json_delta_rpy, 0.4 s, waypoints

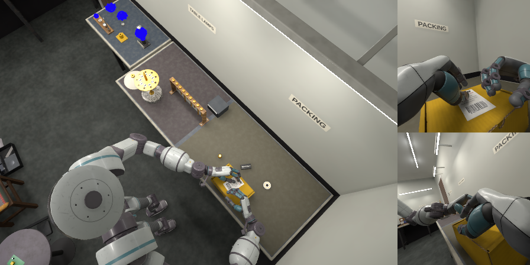R 558 -170 126, -45 81 -37, 62 58 53, 21, tips 22 37 153, 30 78 155, 6 78 154. L 646 -105 113, 46 -62 -64, -79 4 -61, 15, tips 21 -41 153, 30 -76 155, 6 -77 154. Base. Camera 342 -249 1711, 15 32 -94, 88 -47 -2

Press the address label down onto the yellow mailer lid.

{"right": {"position": {"x": -49.4, "y": -48.3, "z": 44.3}, "rotation": {"roll": 4.2, "pitch": -8.6, "yaw": -1.4}, "thumb": {"thumb_x": -0.2, "thumb_y": -0.2, "thumb_z": 0.1}, "index": {"index_x": 0.0, "index_y": -0.7, "index_z": 0.0}, "middle": {"middle_x": 0.0, "middle_y": 0.1, "middle_z": 0.0}}, "left": {"position": {"x": 1.1, "y": 1.0, "z": -5.0}, "rotation": {"roll": 0.3, "pitch": 0.0, "yaw": 0.2}, "grip": 0.18, "thumb": {"thumb_x": -5.9, "thumb_y": 6.4, "thumb_z": 1.3}, "index": {"index_x": 0.0, "index_y": -0.2, "index_z": 0.0}}}
